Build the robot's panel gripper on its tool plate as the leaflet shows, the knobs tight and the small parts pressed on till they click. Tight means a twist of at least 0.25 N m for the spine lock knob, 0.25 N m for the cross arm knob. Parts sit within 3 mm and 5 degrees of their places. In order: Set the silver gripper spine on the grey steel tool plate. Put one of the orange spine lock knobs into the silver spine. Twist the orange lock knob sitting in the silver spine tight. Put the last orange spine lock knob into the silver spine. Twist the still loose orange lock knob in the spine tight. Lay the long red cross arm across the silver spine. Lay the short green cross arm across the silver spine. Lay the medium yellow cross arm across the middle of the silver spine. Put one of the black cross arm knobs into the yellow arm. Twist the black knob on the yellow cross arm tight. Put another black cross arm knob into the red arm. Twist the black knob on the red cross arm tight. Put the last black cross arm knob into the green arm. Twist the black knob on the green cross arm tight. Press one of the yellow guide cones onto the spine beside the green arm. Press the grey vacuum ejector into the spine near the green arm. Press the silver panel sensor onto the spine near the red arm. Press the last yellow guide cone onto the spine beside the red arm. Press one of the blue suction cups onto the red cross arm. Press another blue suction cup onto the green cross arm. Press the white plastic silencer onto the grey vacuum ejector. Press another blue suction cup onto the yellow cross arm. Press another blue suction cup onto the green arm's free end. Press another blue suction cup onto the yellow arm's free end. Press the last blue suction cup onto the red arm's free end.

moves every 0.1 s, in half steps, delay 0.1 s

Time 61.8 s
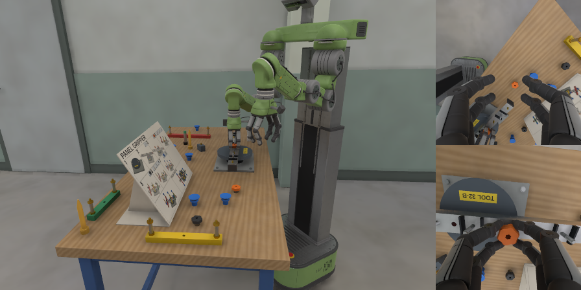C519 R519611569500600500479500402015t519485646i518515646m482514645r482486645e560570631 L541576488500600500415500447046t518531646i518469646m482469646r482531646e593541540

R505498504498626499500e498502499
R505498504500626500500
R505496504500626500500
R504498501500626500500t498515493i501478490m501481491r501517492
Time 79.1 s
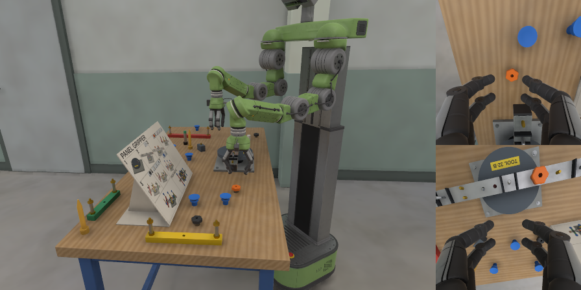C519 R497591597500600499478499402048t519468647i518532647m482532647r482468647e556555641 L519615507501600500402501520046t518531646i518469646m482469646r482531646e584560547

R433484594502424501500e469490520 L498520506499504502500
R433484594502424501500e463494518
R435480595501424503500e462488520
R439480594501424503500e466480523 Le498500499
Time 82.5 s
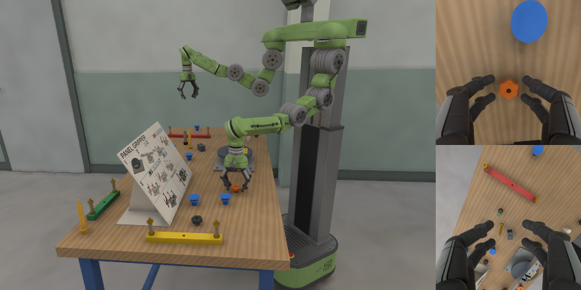C519 R455565674500600500592500540048t519468647i518532647m482532647r482468647e528530666 L518634507500600500404500526046t518531646i518469646m482469646r482531646e584568547

hold
hold
Lt500498500i500502500m500502500r500498500
Lt500492500i500508500m500508500r500492500
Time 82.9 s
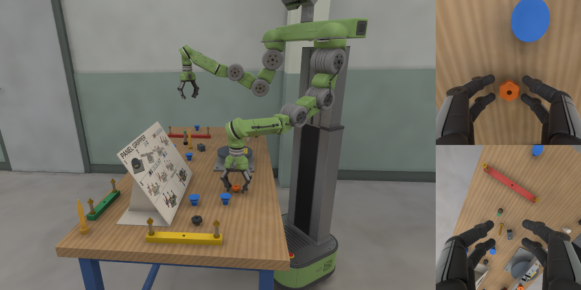C519 R456565675500600500592500540048t519468647i518532647m482532647r482468647e528530666 L518635507500600500404500527046t518531646i518469646m482469646r482531646e584569548

Lt500488500i500512500m500512500r500488500
Lt500488500i500512500m500512500r500488500
Lt500489500i500512500m500512500r500488500
Lt500494498i500509497m500509497r500490497
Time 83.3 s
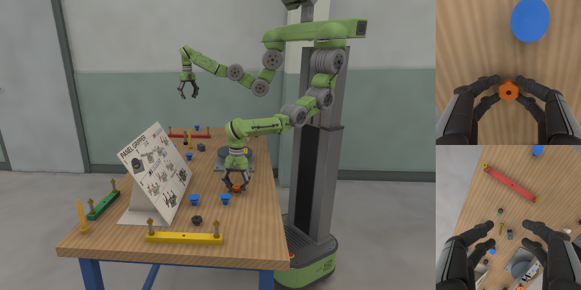C519 R456565674500600500592500540048t519468647i518532647m482532647r482468647e528530666 L518635507500600500404500527022t518519646i518480647m482480647r482520647e584569548

Lt500500501i500501500m500501500r500499500
Lt500494498i500509497m500510497r500491497
Lt500484494i500521492m500521491r500479491
Lt500476488i500532483m500533483r500467483
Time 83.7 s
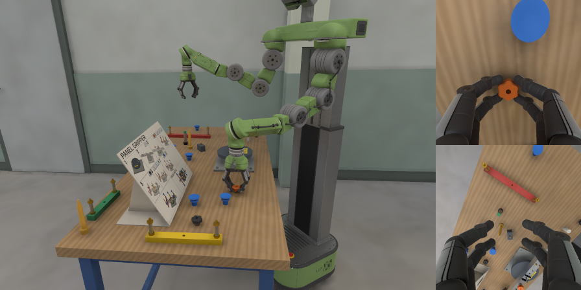C519 R456565674500600500592500540048t519468647i518532647m482532647r482468647e528530666 L518635507500600500404500527015t519516647i518484646m482484646r482517646e584569548

hold
Lt499481490i500527486m500528486r500472486
Lt499483492i500525488m500525488r500474488
Lt499484492i500524488m500524488r500476488
Lt499485493i500523489m500523489r500476489
L502496501r500477489
L502486501i500522490m500522490
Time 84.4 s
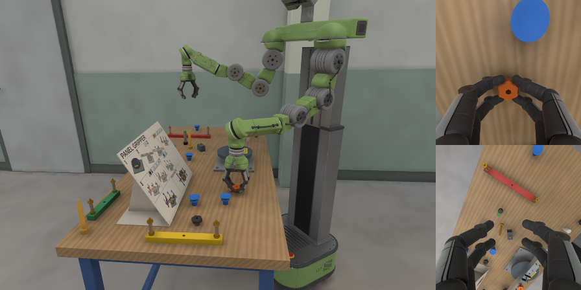C519 R456565674500600500592500540048t519468647i518532647m482532647r482468647e528530666 L518635507500600500404500527012t519513646i518486645m482485646r482515646e584569548

L504468501501498498500
L506440502501492498500
L506414506500480500500
L509402518500456500500
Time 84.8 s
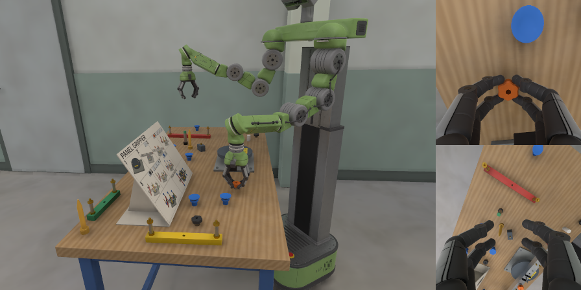C519 R456565674500600500592500540048t519468647i518532647m482532647r482468647e528530666 L518626507500600500403500523012t519513646i518486646m482485646r482515646e585565548

L514406529501432498500
L515418540501414498500
L515436551503408499500
L514450563503406499500t499486494i501522490m501522490r501478490
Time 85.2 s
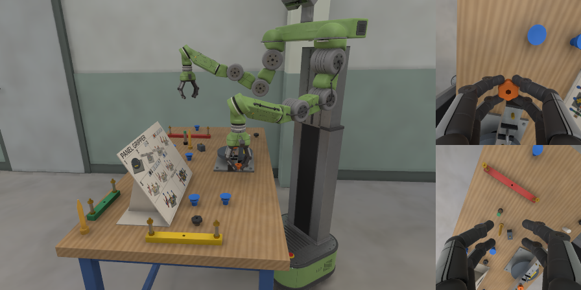C519 R456565674500600500592500540048t519468647i518532647m482532647r482468647e528530666 L520610512500600499402499482012t519513646i518486646m482485646r482515646e586563551

L513460571503406499500
L512466581501406498500
L512472588503408499500
L511478593503410499500i501521490m501521490r501478490
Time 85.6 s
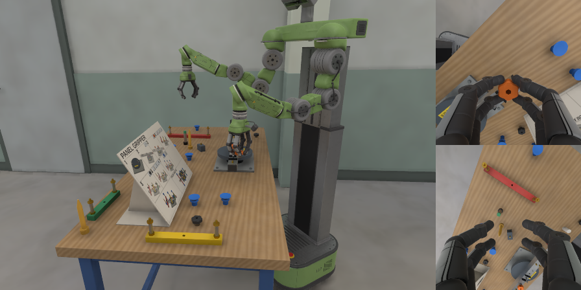C519 R456565674500600500592500540048t519468647i518532647m482532647r482468647e527530666 L522601527499600499433499426012t519514646i518486646m482485646r482515646e590563557

L509482597503410499500
L507484597503410497500i501520491m501521491r501479491
L507484597503410497500
L504484594503408499500
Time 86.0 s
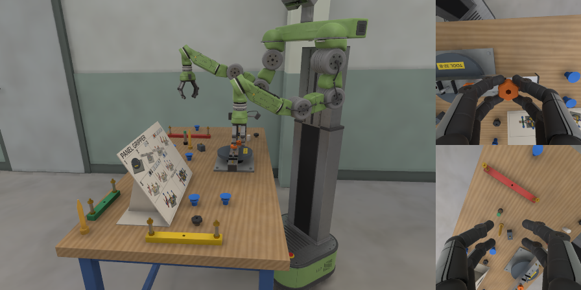C519 R456565675500600500592500540048t519468647i518532647m482532647r482468647e527530666 L524597548500600500498500400012t519514646i518486646m482485646r482515646e595562566

L504484589502408501500i501520491m501520491r501479490
L503484585503406499500i501520491m501520491r501479490
L502486582503406499500i501520491m501520491r501479491
L500488582503408499500i501520491m501520491r501479491
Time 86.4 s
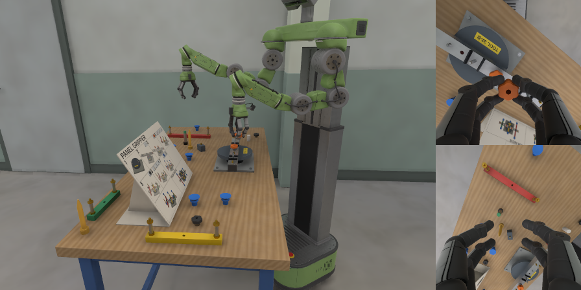C519 R456565675500600500592500540048t519468647i518532647m482532647r482468647e527530666 L524594565500600500553500415012t519514646i518486646m482485646r482515646e596559571

L501492584502408501500i501520491m501520491r501479491
L503494585500408500500i501520491m501520491r501479491
L503498585500408500500i501520491m501520491r501479490
L502504587502410501500i501520491m501520491r501479490
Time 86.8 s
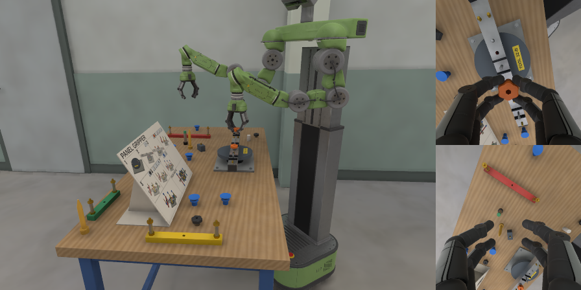C519 R456565675500600500592500540048t519468647i518532647m482532647r482468647e527530666 L524592584500600499596499472012t519514646i518486646m482485646r482515646e595557577

L503514583502414501500i501520491m501520491r501479490
L503528572502426501500t498486494i501520491m501520491r501479491
L503538558502440501500i501520491m501520491r501479491e492532518
L504546535502462501500i502520491m502520491r502479490e503530511
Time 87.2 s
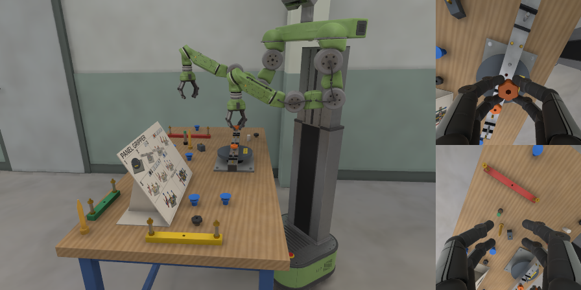C519 R456565675500600500592500540048t519468647i518532647m482532647r482468647e527530666 L523595599500600499597500523012t519514646i518486646m482485646r482515646e593560582

L503550516501480503500i502520491m502520491r502479490
L505540506i502519491m502520491r502479490
L504524501i502519492m502520492r502480491
Li502519492m502520492r502480491
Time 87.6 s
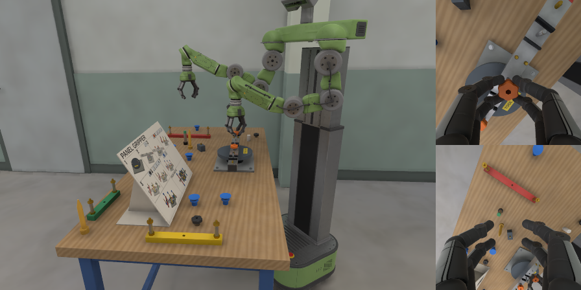C519 R456565674500600500591500540048t519468647i518532647m482532647r482468647e527530666 L524605604500600500591500541012t519514646i518486646m482485646r482515646e594567583

Li502519492m502520491r502480491
L503500499t499486494i502519492m502520491r502480491
L503500499i502519492m502520491r502480491
Lt499487494i502519492m502520491r502480491
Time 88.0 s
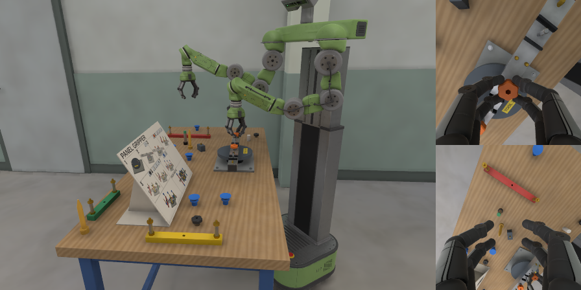C519 R456565675500600500592500540048t519468647i518532647m482532647r482468647e527530666 L524606604500600500591500541012t519514646i518485646m482485646r482515646e594568583

L501502498i502519492m502520491r502481491
L501508498501500498500i502519492m502520491r502481491
L501510498i502519492m502520491r502481491
L503510499i502519492m502520491r502480492
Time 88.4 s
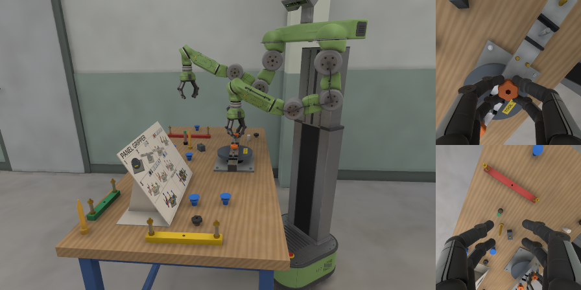C519 R456565675500600500592500540048t519468647i518532647m482532647r482468647e527530666 L523607604501600500591500541012t519514646i518485646m482485646r482515646e594569583

L503510499t499486494i502519492m502520491r502480492
L503510499i502519491m502520491r502480491
L503508499i502519492m502520491r502480491
Lt499487494i502519492m502520491r502480491
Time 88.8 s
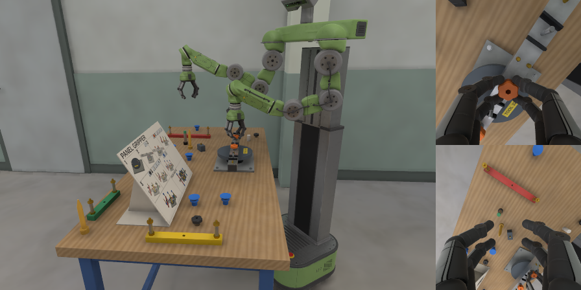C519 R456565675500600500592500540048t519468647i518532647m482532647r482468647e527530666 L523609604500600500591500540012t519514646i518486646m482485646r482515646e594570583

Li502519492m502520491r502481491
Li502519492m502520492r502481492
L503504499500502500500i502518492m502518492r502481492
L503502497500538500500t499488495i502516493m502517493r502483493
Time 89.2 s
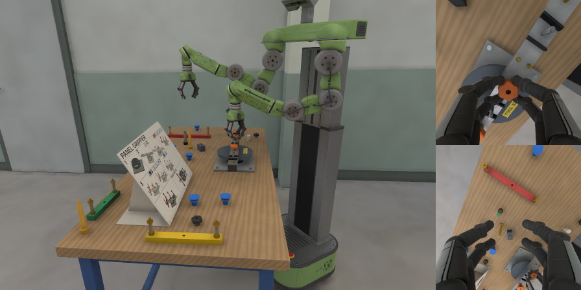C519 R456565675500600500592500540048t519468647i518532647m482532647r482468647e527530666 L523609604500600500591500540012t519514646i518486646m482485646r482515646e594570583

L503502497500584500500t499489495i502515494m502515493r502484493
L503502499500614500500i502514494m502515494r502485494
L503502499499622502500t499490496i502514495m502514495r502485494
L503502497499626502500i502514495m502514495r502485494
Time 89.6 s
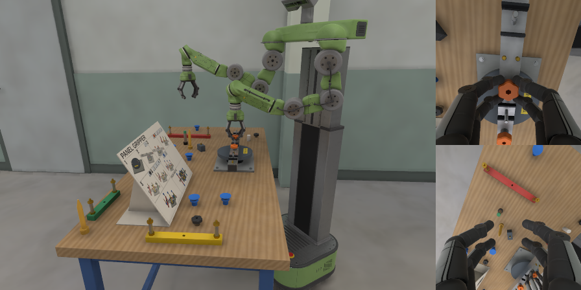C519 R456565675500600500592500540048t519468647i518532647m482532647r482468647e527530666 L523609604501600500599499483013t519514646i518485646m482485646r482515646e594568583

L503502499500624500500i502514495m502514495r502485494
L503502499500624500500i502514494m502515494r502485494
L503502499500624500500i502514494m502514494r502485494
L503502499500624500500i502514494m502514494r502485494
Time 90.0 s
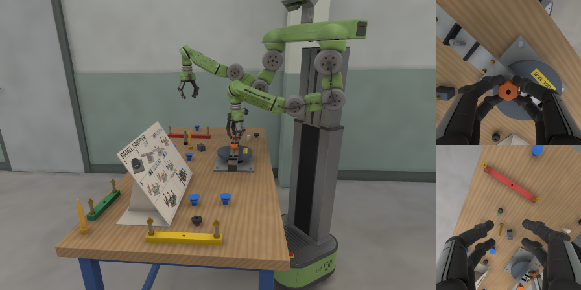C519 R456565675500600500592500540048t519468647i518532647m482532647r482468647e527530666 L523609604500600500550500414013t519514646i518485646m482485646r482515646e595564582

L503502499500624500500i502514495m502514495r502485495
L503502499500624500500i502514494m502515494r502485494
L503502499499624502500i502514494m502515494r502485494e503490499
L503502499499624502500i502514494m502515494r502485494e500500500
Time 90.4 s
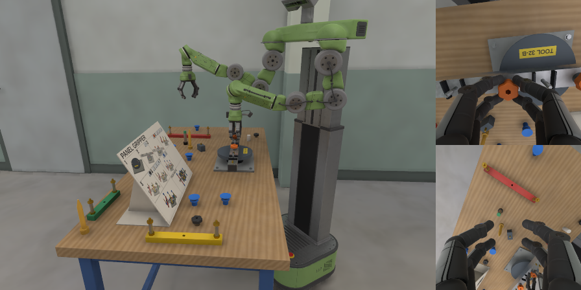C519 R456565675500600500592500540048t519468647i518532647m482532647r482468647e527530666 L523609604500600500467500406013t519514646i518485646m482485646r482515646e596560582

L503502499500624500500i502514494m502514494r502485494e500502500
L503502499500624500500i502514494m502515494r502485494e498500499
L503502499500624500500i502514494m502515494r502485494e500502500
L504502499499624502500i502515494m502515494r502485494
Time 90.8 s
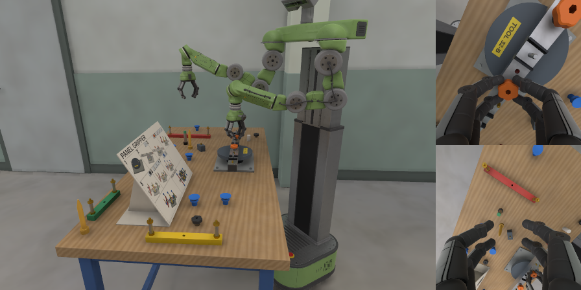C519 R456565675500600500592500540048t519468647i518532647m482532647r482468647e527530666 L523610604500600500406500465013t519514646i518485646m482485646r482515646e596560582

L504502499500624500500i502515495m502515494r502485494
L504502499500624500500i502515495m502515494r502485494
L504502499500622500500i502515494m502515494r502485494
L504502499500622500500i502515494m502515494r502485494
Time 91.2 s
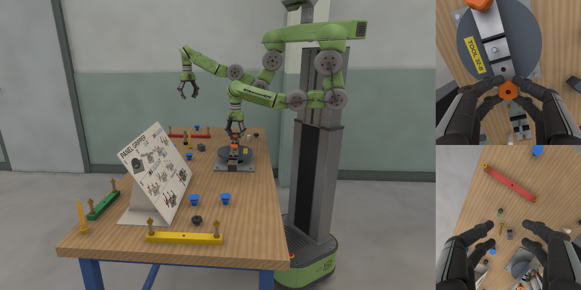C519 R456565675500600500592500540048t519468647i518532647m482532647r482468647e527530666 L523610604500600500413500549013t519514646i518485646m482485646r482515646e597558582

L504502499500624500500i502514494m502515494r502485494
L504502499502624501500i502514494m502515494r502485494
L504502499502622501500i502514494m502515494r502485494
L504502499500622500500i502514494m502515494r502485494
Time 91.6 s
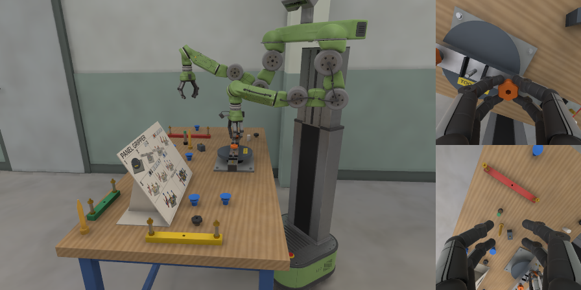C519 R456565675500600500592500540048t519468647i518532647m482532647r482468647e527530666 L523610604500600500481500598013t519514646i518485646m482485646r482515646e597554582

L504502499500620500500i502514494m502515494r502485494
L504502499500584500500i502514494m502515494r502485494
L505502497500536500500i502515494m502515494r502485494
L505502497500508500500i502515494m502515494r502485494
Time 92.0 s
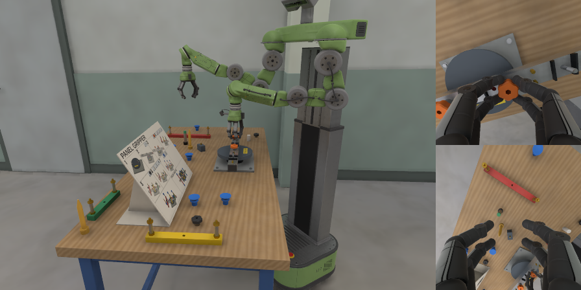C519 R456565675500600500592500540048t519468647i518532647m482532647r482468647e527530666 L523610604500600500549500587013t519514646i518485646m482485646r482515646e597554582

Lt499489495i502515494m502515494r502485494
L503498499500500500500i502515494m502515494r502485494
Li502515494m502515494r502485494
Li502515495m502515494r502485494
Li502515495m502515494r502485494
Lt499490496i502514495m502514494r502485494
